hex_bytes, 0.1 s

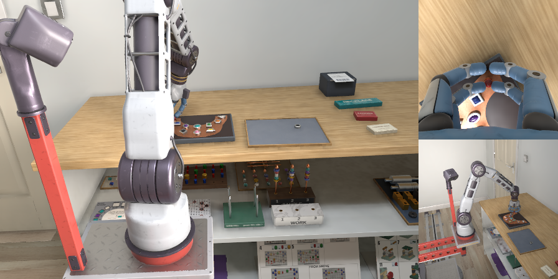R -170 482 1164, -29 94 17, 50 0 87, 4, tips 18 -10 130, 18 10 130, -18 13 132, -18 -12 131. Base. Camera 518, -2 45 89, 100 5 0

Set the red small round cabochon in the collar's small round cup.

800800800800800800F8180080080080080080080080080080080D80B800800800
